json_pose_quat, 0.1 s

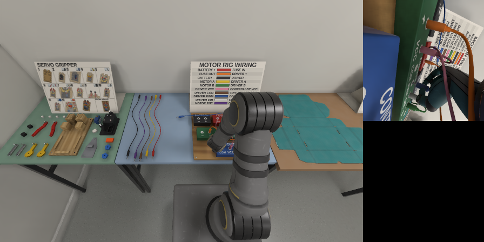R 452 -123 67, 16 -84 -52, 99 15 6, 0, tips 14 33 89, 15 50 91, 5 38 53. Base. Head 0 52. Camera 15 159 703, 62 0 -79, 0 -100 0
{"arm": {"position": [0.452, -0.123, 0.067], "rotation": [0.390, 0.578, 0.651, -0.300], "gripper": 0.000, "thumb": [0.014, 0.033, 0.089], "index": [0.015, 0.050, 0.091], "middle": [0.005, 0.038, 0.053]}, "base": [0.000, 0.000, 0.000], "head": [-0.001, 0.907]}

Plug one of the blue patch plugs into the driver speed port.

{"arm": {"position": [0.453, -0.122, 0.056], "rotation": [0.336, 0.588, 0.685, -0.271], "thumb": [0.017, 0.049, 0.079], "index": [0.019, 0.034, 0.081]}}
